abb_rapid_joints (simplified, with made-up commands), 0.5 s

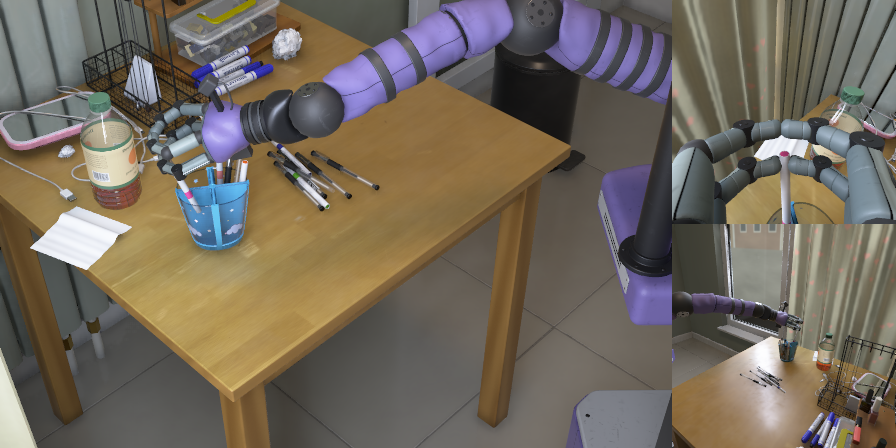R joints -78 64 47 56 55 -33 -4, -1 881 199, 10 95 -30, 99 -8 9, 0, tips 18 -8 130, 18 5 130, -18 11 131, -18 -10 131. Torso joints 397. Camera -1167 592 1049, 76 2 -65, 1 -100 -2
MoveAbsJ [-78.5,64.1,47.3,56.3,54.8,-32.8,-3.6], v10, fine, tool0;
g_MoveTo 0.0;
Set_thumb [18.4,-8.1,130.1];
Set_index [18.4,4.9,130.0];
Set_middle [-18.4,10.7,130.6];
Set_ring [-18.4,-10.1,130.6];
Set_torso [397.2];

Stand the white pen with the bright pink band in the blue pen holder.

MoveAbsJ [-76.5,67.4,48.3,60.5,47.3,-34.5,2.4], v150, fine, tool0;
Set_thumb [18.4,-6.6,129.8];
Set_index [18.4,2.7,128.7];
Set_middle [-18.4,7.5,129.2];
Set_ring [-18.4,-6.8,129.1];
